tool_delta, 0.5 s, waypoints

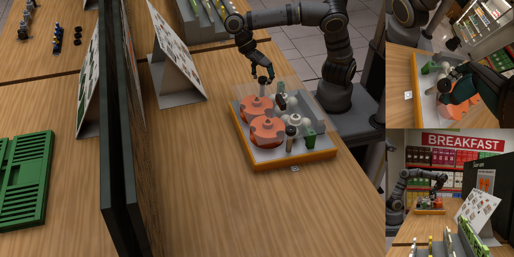R 178 808 1129, 0 100 -1, 78 0 -63, 39, tips 13 14 104, 18 65 105, 4 66 105. Base. Camera 949, -5 67 74, 100 8 0

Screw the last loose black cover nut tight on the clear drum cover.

R501500500500500501493t499504500i500495500m500496500 B500500500
